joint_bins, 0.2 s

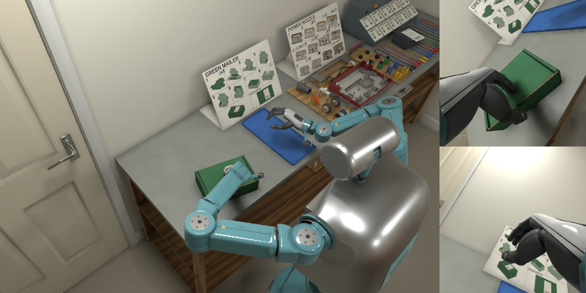R joints 75 66 -92 127 -35 -49 125, 555 -186 187, 71 41 -57, 64 -6 76, 26, tips 15 26 125, 21 67 125, 4 68 126. L joints 100 44 -102 120 57 -62 64, 477 118 91, -10 0 -99, -92 37 9, 57, tips 15 -12 124, 21 -83 126, 4 -86 125. Torso joints 270. Base. Camera -95 739 1336, 47 -44 -76, -69 -73 0

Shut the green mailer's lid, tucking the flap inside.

128 128 128 128 128 128 128 70 128 128 128 128 128 128 128 128 128 136 132 133 126 144 126 114 165 128 128 128 128 129 128 128 129 128 128 128 128 128
